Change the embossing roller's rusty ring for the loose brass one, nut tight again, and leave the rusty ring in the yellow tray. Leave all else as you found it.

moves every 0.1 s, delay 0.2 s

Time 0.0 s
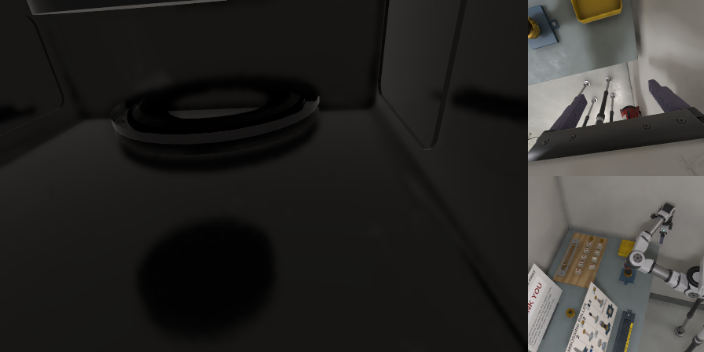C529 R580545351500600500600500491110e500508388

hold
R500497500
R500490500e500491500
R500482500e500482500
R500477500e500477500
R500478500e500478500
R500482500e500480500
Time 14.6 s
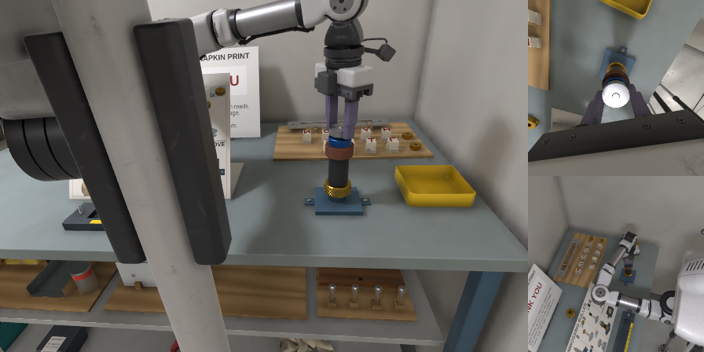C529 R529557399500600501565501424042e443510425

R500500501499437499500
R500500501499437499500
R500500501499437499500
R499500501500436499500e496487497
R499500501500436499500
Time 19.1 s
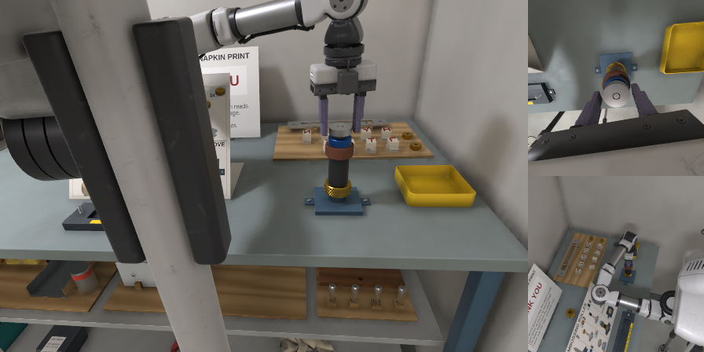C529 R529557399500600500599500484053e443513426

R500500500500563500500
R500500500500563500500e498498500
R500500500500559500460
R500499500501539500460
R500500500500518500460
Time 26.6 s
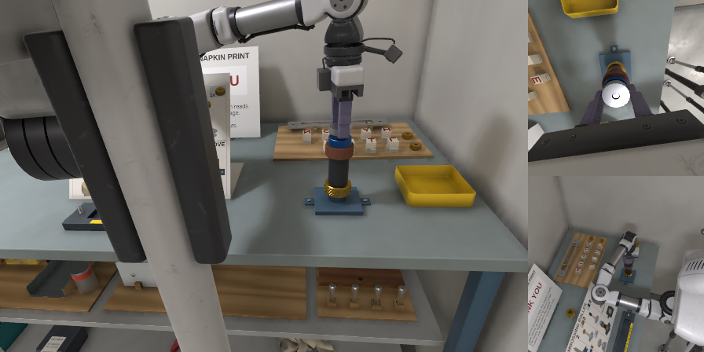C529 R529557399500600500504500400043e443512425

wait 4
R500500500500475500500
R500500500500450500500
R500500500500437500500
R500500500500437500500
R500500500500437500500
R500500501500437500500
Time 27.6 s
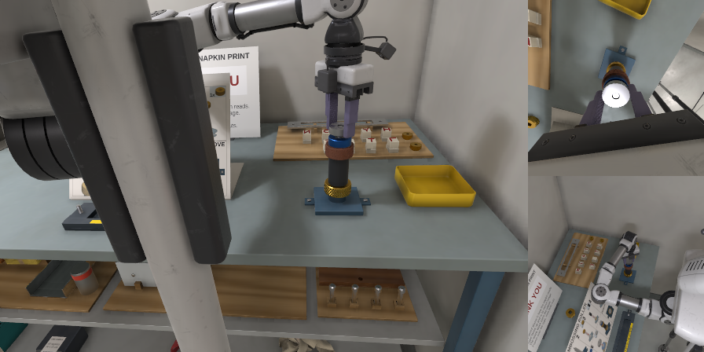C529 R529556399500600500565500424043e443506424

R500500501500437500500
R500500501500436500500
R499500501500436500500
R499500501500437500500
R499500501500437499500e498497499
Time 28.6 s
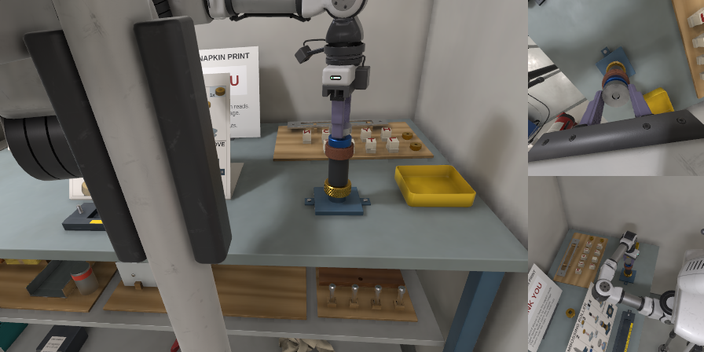C529 R529556400500600500519500598043e441496422

R499500500500437500500e500497499
R499500500500437500500e499503501
R499500500500437500500
R499500500500436500500e499500500
R499500500500436500500e499500500
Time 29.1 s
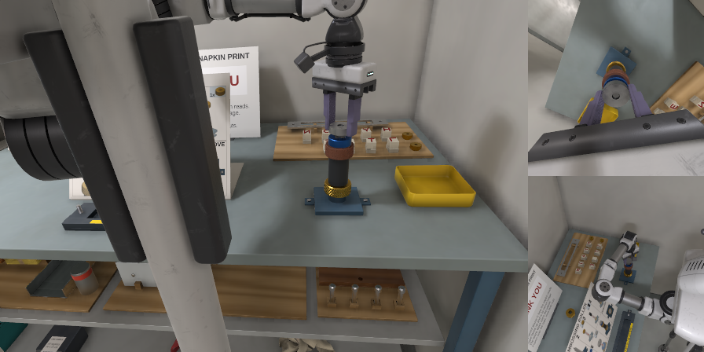C529 R529556400500600500420500560043e441496422

R499500500500437500500e499500500
R499500499500437500500e499503501
R499500499500441500510
R499500500500461500500
hold
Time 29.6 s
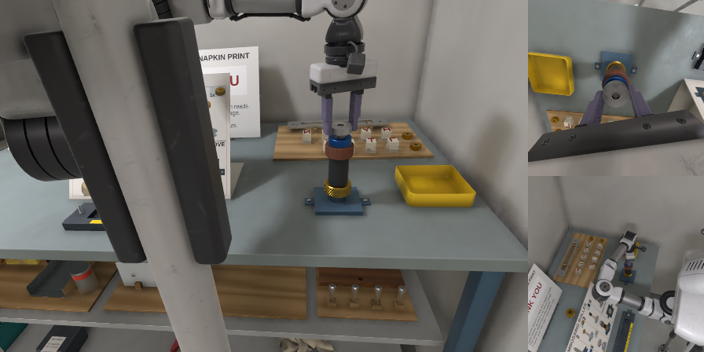C529 R529556400500600500411500454043e441495421

hold
hold
hold
hold
hold
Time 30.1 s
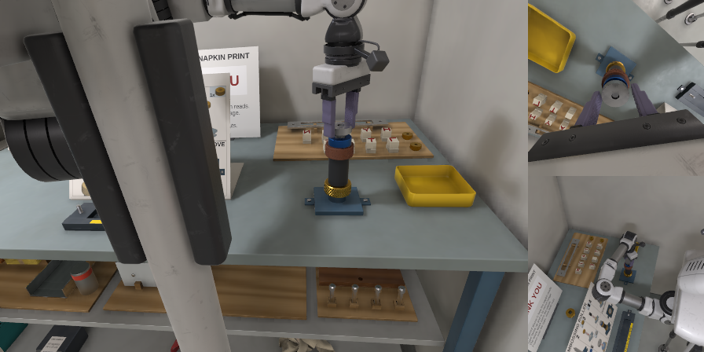C529 R528556400500600500424500435053e441494421

R501500500500525500500
R501500500500549500500e501519507
R500501500500562500500
R500501500500563500500
R500500499500563500500
R500499499500563500500
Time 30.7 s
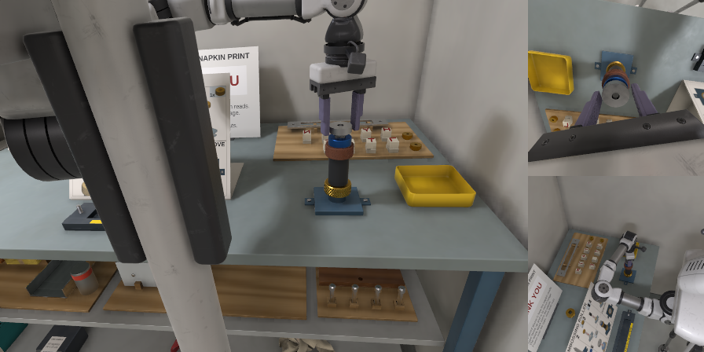C529 R529556400500600500400500496053e442501423

R500500500500563500500
R500500500500563500500e502518504
R500500500500563500500
R500500500500563500500
R501500500500563500500
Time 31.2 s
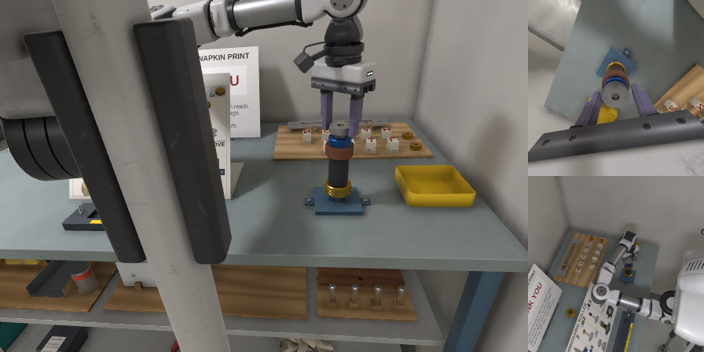C529 R529556400500600500452500588053e443510425

R500500500501562500500e499499500
R500500500500562500500
R499500500500563500500
R500500500500563500500e500501500
R500500500500563500500e498492499
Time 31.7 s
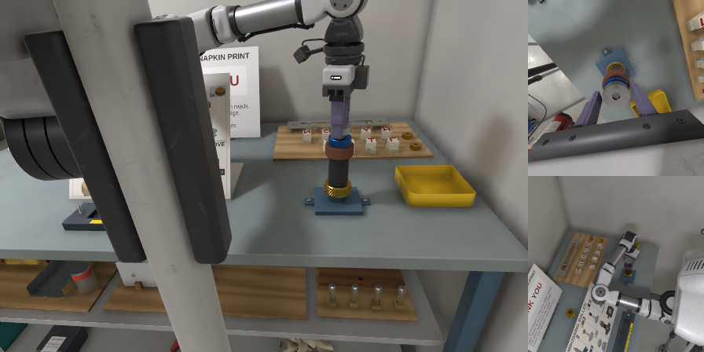C529 R529556399500600500557500582053e444513426

R500500500500563500500
R500500500500563500500
R500501500501563500500e500495499
R500500500501563500500
R500499500500563500500
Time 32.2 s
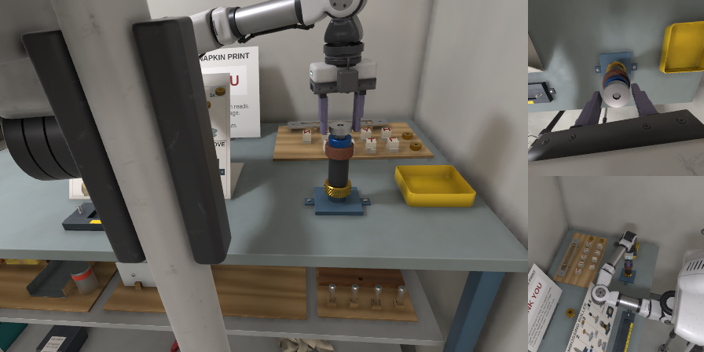C529 R529556399500600500599500484053e443512425

R500500500500563500500e500506501
R500501501500563500500e499494499
R500500500501559500460
R500499500500539500460
R500500500500518500460
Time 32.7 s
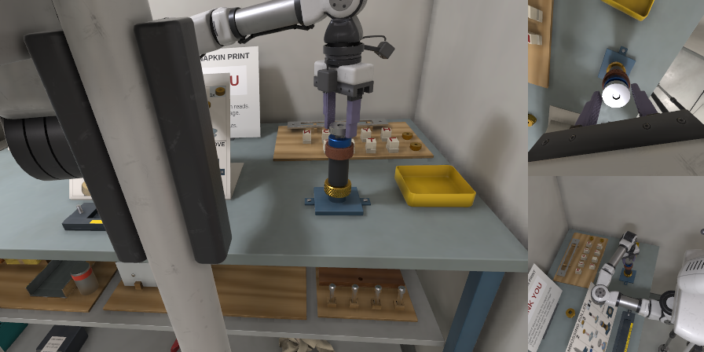C529 R529556400500600500529500404053e443511425

hold
R500500500500501500460
R500500500500500500490
R500500500500500500490
R500500500500500500490
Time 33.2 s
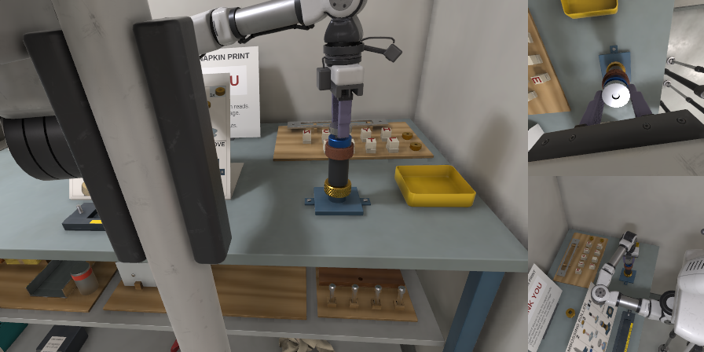C529 R529556399500600500504500400043e443512426

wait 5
R500500500500475500500
R500500500500450500500
R500500500500438500500
R500499500500438500500
R500499501500437500500
R500499501499437500500
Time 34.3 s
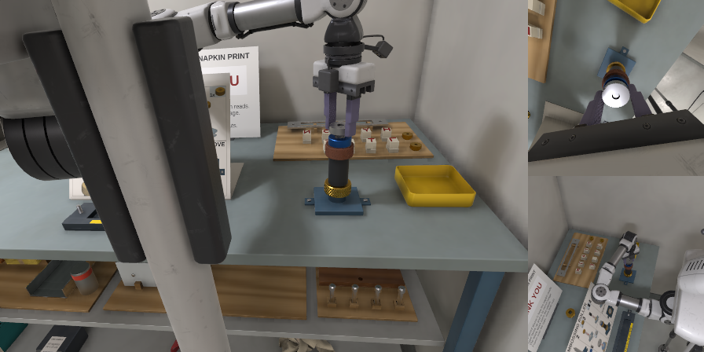C529 R529556399500600500572500431043e442507425

R500499501499437500500
R500499501500437500500
R499499501500437500500
R499499501500437500500
R499499501500437500500e498491497
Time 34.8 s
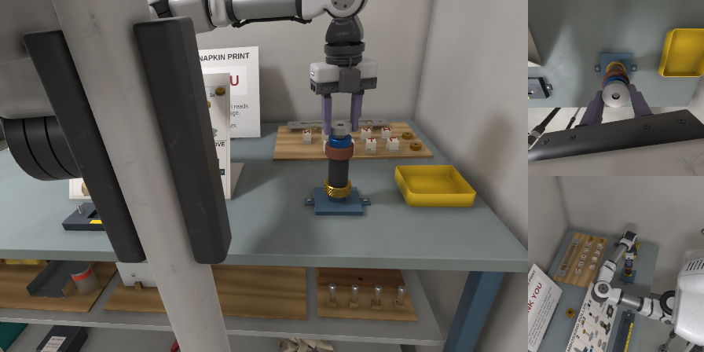C529 R529556399500600500594500535043e441498422

R499499501500437500500e499495498
R499498501500437500500e499502501
R499498500500436500500e498501501
R499498500500437500500e499502501
R499498500500437500500e499500500
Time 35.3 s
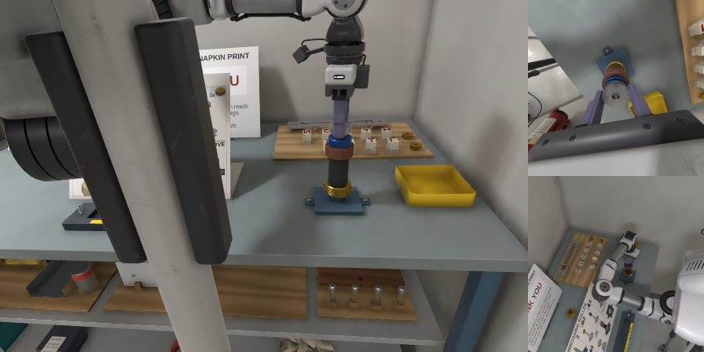C529 R529556400500600500510500600043e441496422

R499498500500437500500e498497499
R499498500500437500500e498501501
R499498500500437500500
R499497500500437499500e499503501
R499497500500437499500e498501500
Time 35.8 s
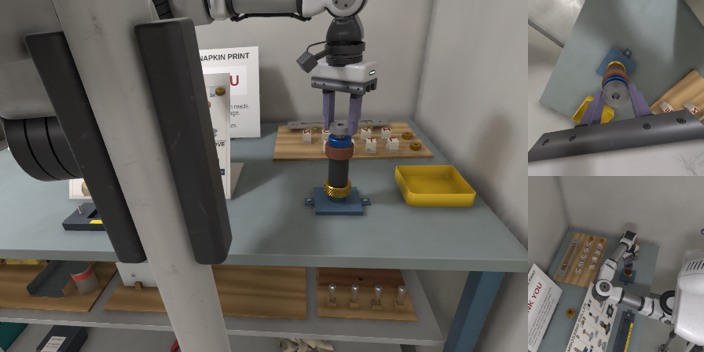C529 R529556400499600500415499553043e441495421

R499499500499441500500e499501500
R500500500499462501500
R500500500500485500500e501502501
R500499500
hold
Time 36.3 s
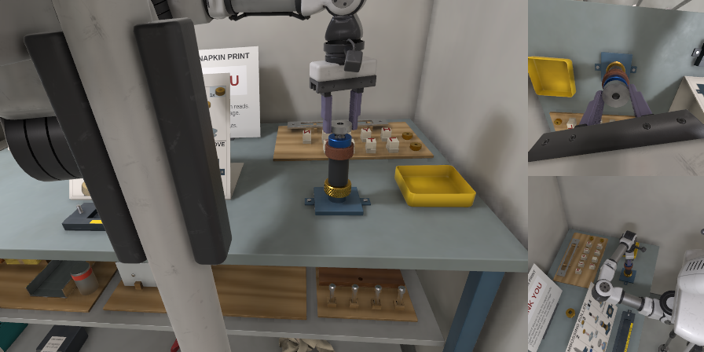C529 R529555400500600499403500477043e441495421

R500498499
R500492499
R499484500500502500500
R494477500500514500500
R488476499500527500500
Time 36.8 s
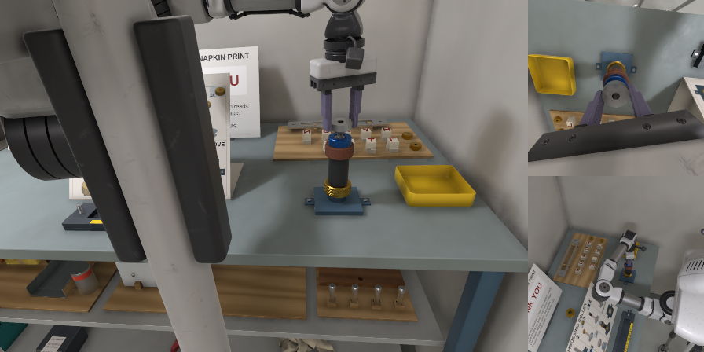C529 R529552400500600500402500478043e441495421

R476491498500538501500
R466509498500545501500
R461523498500549500500e465533507
R461530497500551500500
R464535497500552500500
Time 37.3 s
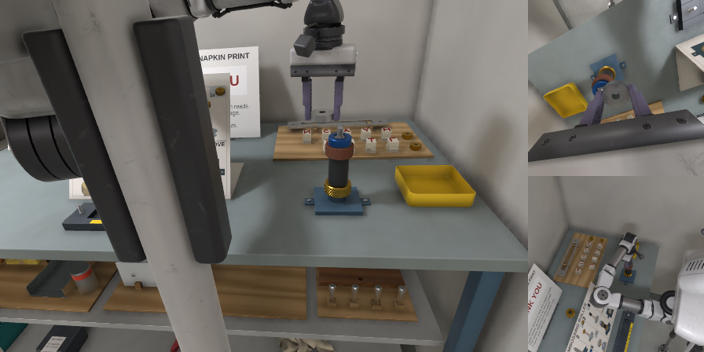C529 R516551399500600500410500543043e429501423

R468537498500552500500
R473540498500552500500
R477543498500553500500
R482546498500553500500
R486547499500552500500
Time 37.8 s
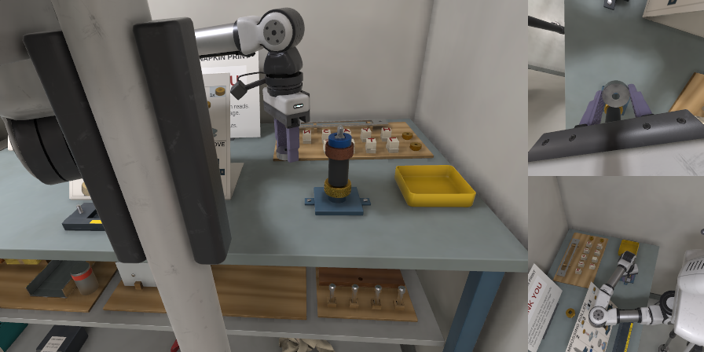C529 R500571397500600500481500598043e413520422

R491546499501550500500
R495543500501544500500
R498534500500528500500e497517498
R499523500e500514498
R500513500
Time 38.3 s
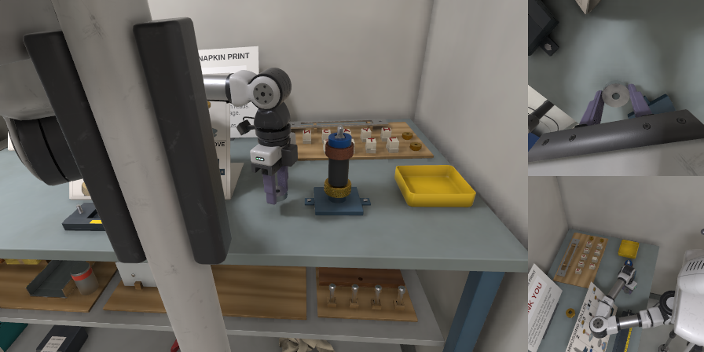C529 R496594397500600500555500583043e408532421

R500507500500500500518
hold
hold
hold
hold
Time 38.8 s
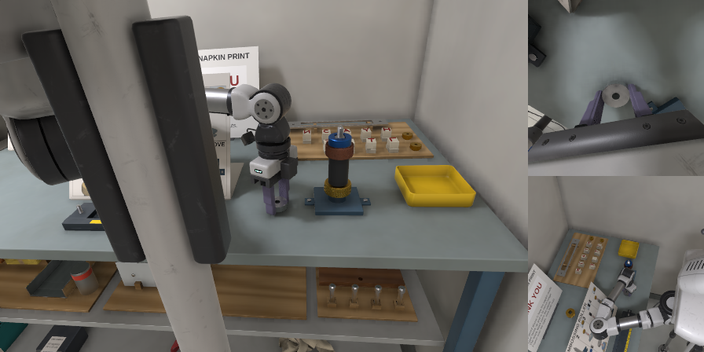C529 R496598397500600500557500582050e408535420

hold
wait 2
R500484500500502500500
R501467500501505500503
R503452500501511500500
R506445500500517501500
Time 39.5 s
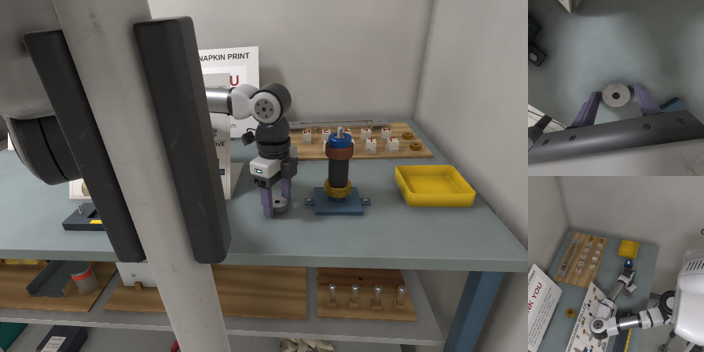C529 R496594397500600500558500581061e408531421

R512442501500521501500e516473505
R519442501500521500500
R528446502500521500500
R535450502500521500500e537459503
R542456503500521500500e543460501
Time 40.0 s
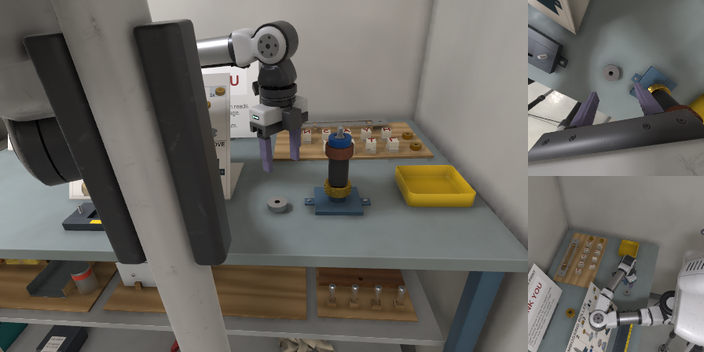C529 R502565397500600500580500560064e418517423

R546462503500521500500e547470500
R546478503500519500500e547489501
R542496503500517500500
R528520503500514500500
R513536501500512499500
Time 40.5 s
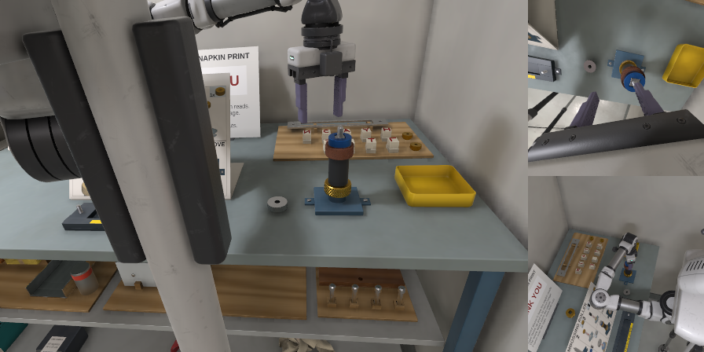C529 R523548399500600500596500527064e440505424

R503536500500507499500
R500526500500502499460
R500513500500500500460
R500505500500500500460
R500500500
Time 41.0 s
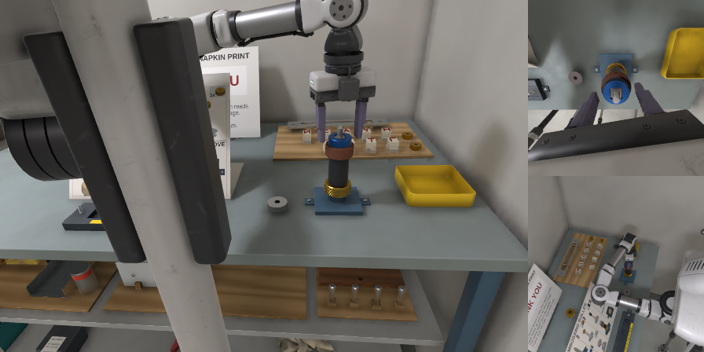C529 R529562399500600500599500514064e443513426

R500499500500500500460
R500499500500500500490
R500500500500500500490
R500500500500500500490
hold
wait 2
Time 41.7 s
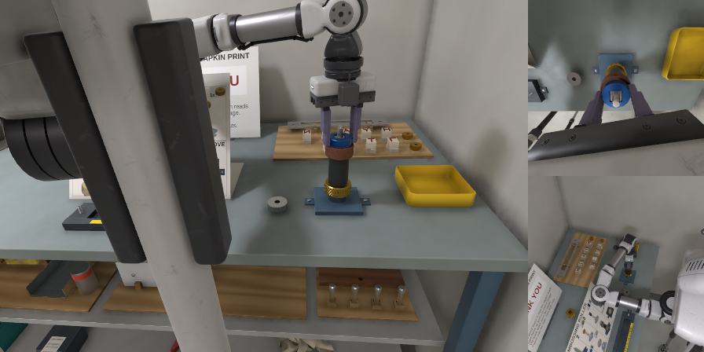C529 R529562399500600500599500513044e443513426

hold
R500491500
R500482500
R500476500
R500475499
R503474497500504500500
R508477492500509500500e510480495
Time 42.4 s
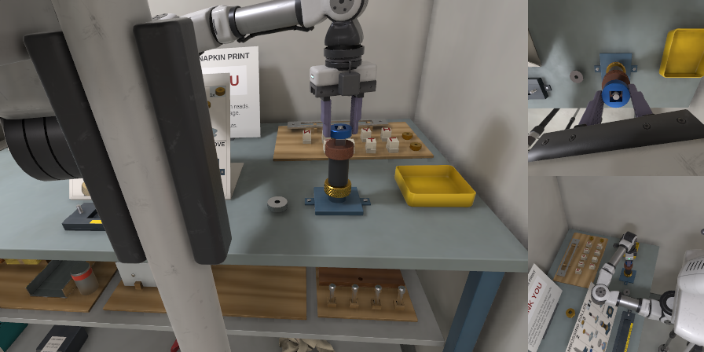C529 R529555399500600500599500513044e443509425

R517492483500513500500e519481494
R524510476501515500500e528492495
R528524471500516500500
R530529469500517500500
R531532469500518500500
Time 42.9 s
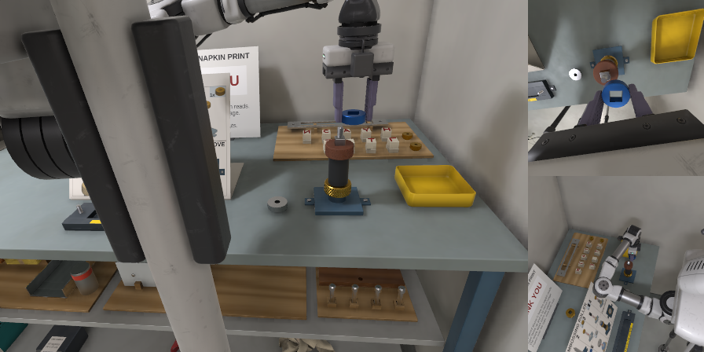C529 R536551392500600501600500494044e454504423

R530533470500519499500
R527537473500519499500
R523541476500519499500
R519546481500518500500
R514548485500518500500
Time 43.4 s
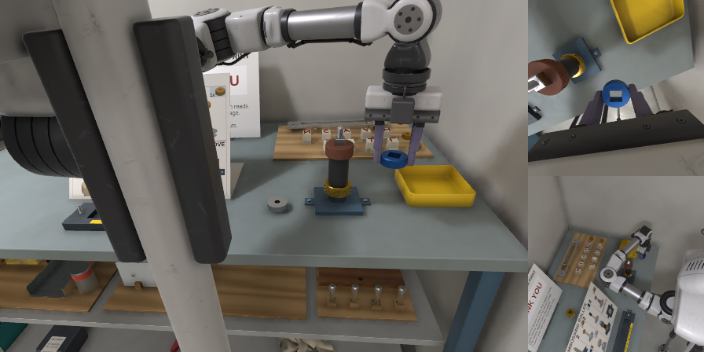C529 R552569377500600500593500462044e473513419

R509548491500517500500
R505545495500515499500
R502535498500509499500
R500524499
R500513500
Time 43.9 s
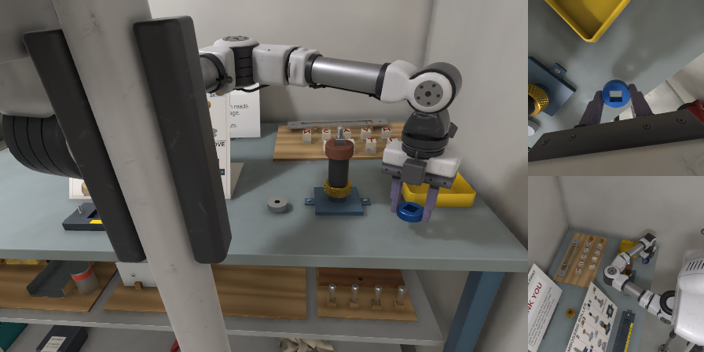C529 R557593372500600500578500437044e480525417

R500507501500500500518
hold
hold
hold
hold
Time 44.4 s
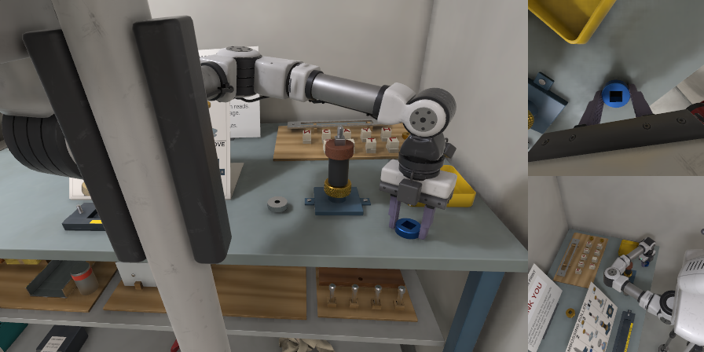C529 R557598372500600500577500436044e480527417

hold
hold
hold
R500485500
R499468500500499500513
R497452502
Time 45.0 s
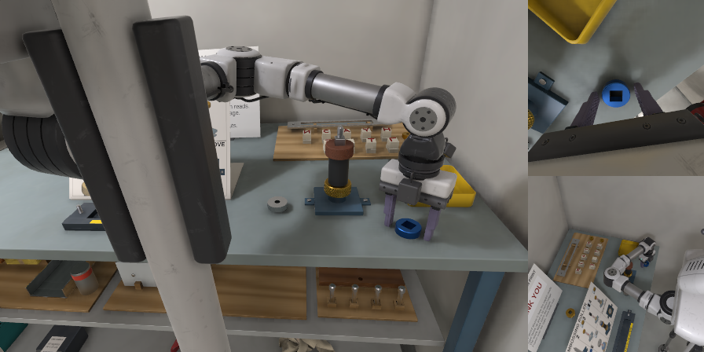C529 R557596372500600500577500436062e480526417

R494445505
R490443511500499501500
R485445516
R479448521e473479508
R475452525500499500500
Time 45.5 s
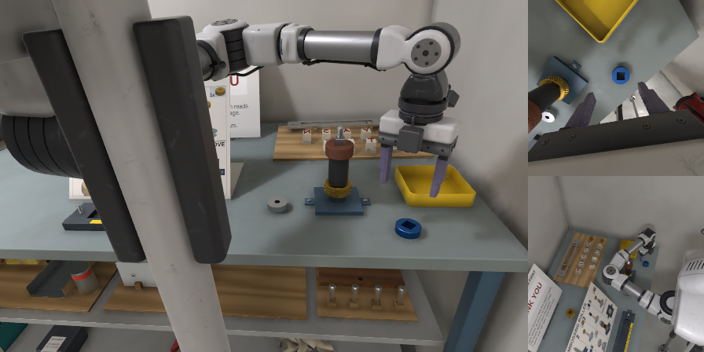C529 R553569376500600500578500437075e474512419

R470458530
R467463534500499500500
R465472536500499501500
R466483536500499501500
R473506528500499501500
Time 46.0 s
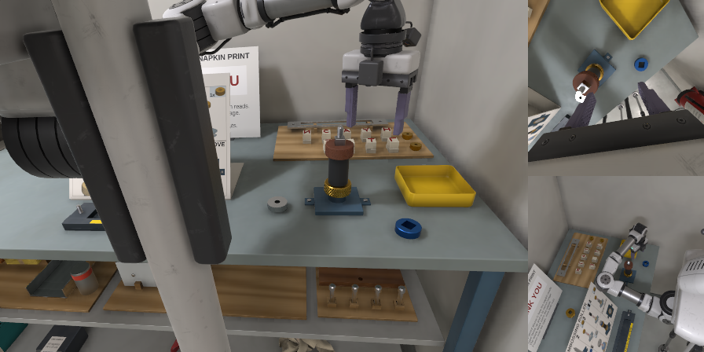C529 R537548391500600500579500439075e454504423

R482529519500499500500
R491543509500499500500
R497544503
R500535500
R500523500500500500460
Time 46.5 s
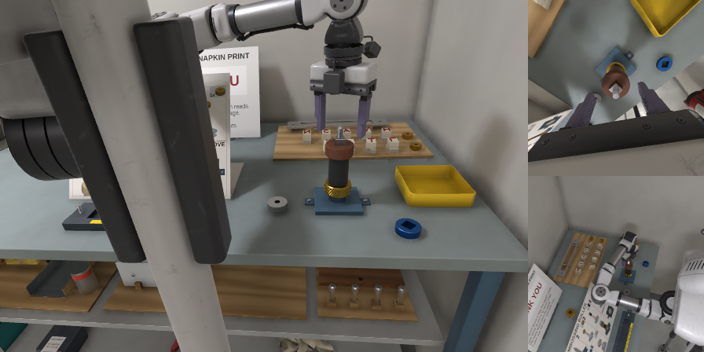C529 R529561400500600500580500440075e443512425

R500512500500500500460
R500504500500500500460
hold
hold
R500500500500500500460
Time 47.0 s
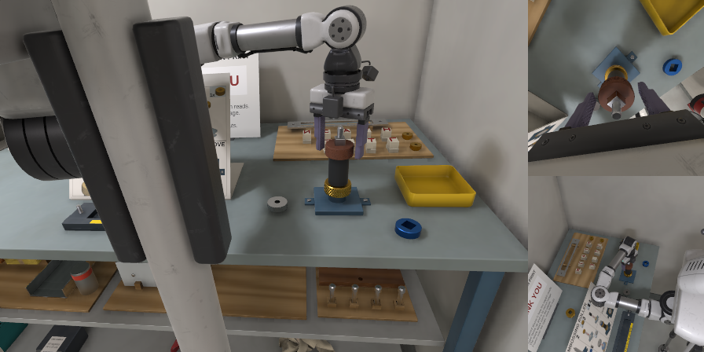C529 R529568400500600500580500440064e443515426

R500500500500500500490
R500500500500500500490
R500500500500500500490
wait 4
R500491500
R500481500
R500474500
R500471500
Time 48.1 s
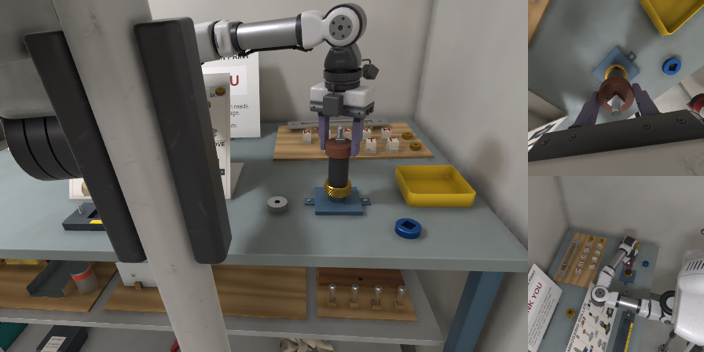C529 R529565400500600500580500440057e443513426

R500471500
R501471500
R508471501
R516474502
R531491504500499500500
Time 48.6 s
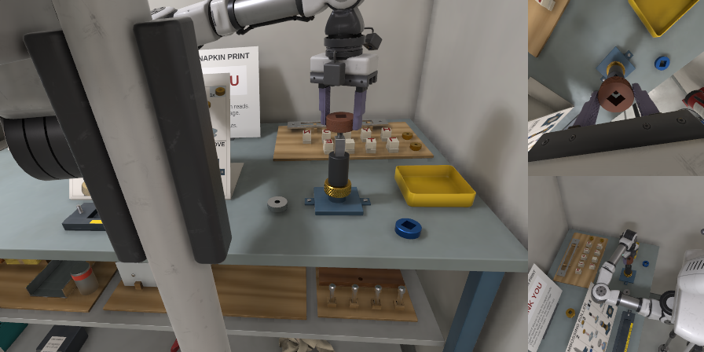C529 R530550400500600500580500440057e444506424

R544511506
R552524507500499500500
R554527507
R554528506501499499500
R554528507501498499500
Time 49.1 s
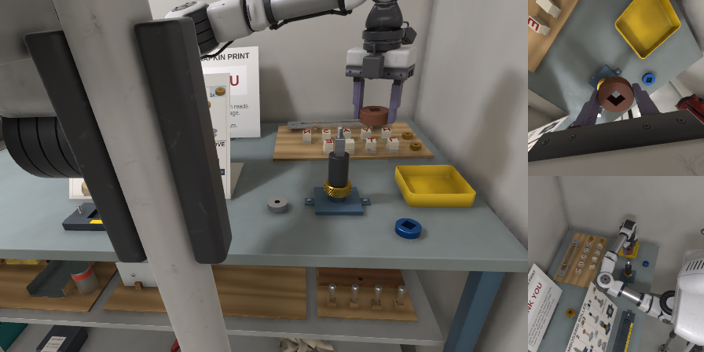C529 R551555403499600499581500441057e464508421

R554529507
R552531507
R545538506500499499500
R535544505
R521543503
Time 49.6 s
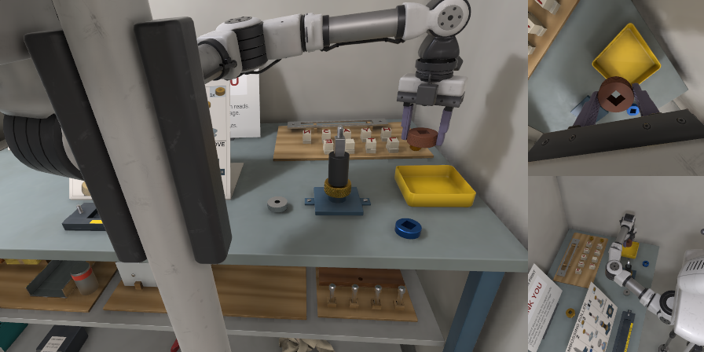C529 R577571407499600499582500443057e487516412

R510534501501499500500
R502519501
hold
hold
R500499500
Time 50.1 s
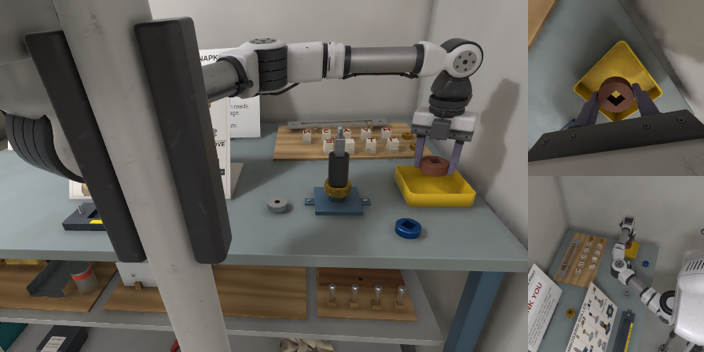C529 R583586408499600500583501444057e493524409

R500501499
R499511498
R498521496
R499524497
R500520499
R500512500
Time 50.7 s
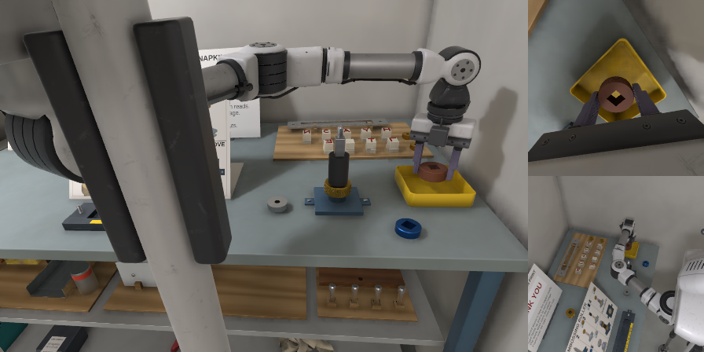C529 R583592407499600500583501444057e493527409

R500507500500500499513
hold
hold
hold
hold
